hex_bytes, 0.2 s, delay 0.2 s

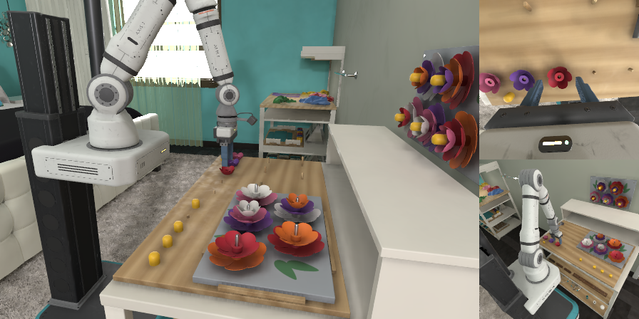R -40 322 965, -1 100 1, -20 0 -98, 64. Base. Camera 1148, 0 32 95, 100 -1 0

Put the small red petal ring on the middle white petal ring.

7FE7FF8B88008008006B8800800800
